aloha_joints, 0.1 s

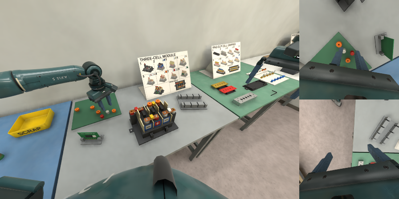R joints 121 63 -101 89 -76 107 -108, 451 -387 297, -1 -1 -100, 71 70 -1, 110. L joints 96 54 -103 97 -87 82 -72, 480 286 105, -1 -1 -100, -91 41 0, 37. Torso joints 410. Base. Camera 113 8 496, 75 8 -66, 10 -99 0
[1.683, 0.949, -1.791, 1.687, -1.512, 1.435, -1.264, 0.34, 2.113, 1.098, -1.765, 1.550, -1.333, 1.873, -1.884, 1.00, 0.410, 0.000, 0.000, 0.000]

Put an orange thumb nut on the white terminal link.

[1.605, 0.856, -1.785, 1.528, -1.532, 1.380, -0.940, 0.34, 2.109, 1.101, -1.767, 1.554, -1.334, 1.868, -1.883, 1.00, 0.412, 0.000, 0.000, 0.000]
